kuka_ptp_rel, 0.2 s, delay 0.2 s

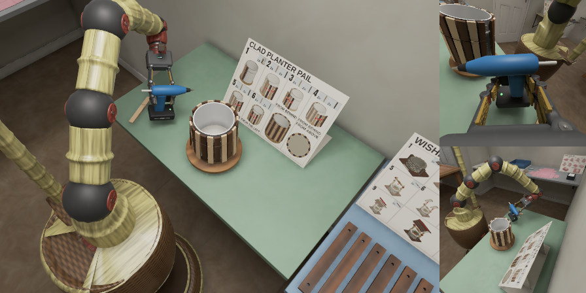R joints -36 45 6 81 -14 107 -28, 443 219 135, -55 -69 -48, -83 50 25, 54. Torso joints 122. Base. Camera 23 -472 1001, 40 38 -83, 69 -72 0

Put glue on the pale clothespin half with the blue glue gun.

PTP_REL {A1 -2.63, A2 3.29, A3 -0.72, A4 -4.45, A5 -8.73, A6 -3.07, A7 -3.53}
GRIP(53.4)
